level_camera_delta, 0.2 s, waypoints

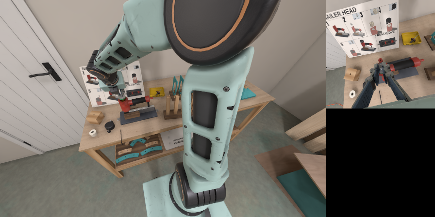R -245 386 495, -17 82 55, 95 -1 30, 11. Base. Camera 617, 0 72 69, 100 0 0

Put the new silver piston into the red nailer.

R500505500500500500489 B500500500
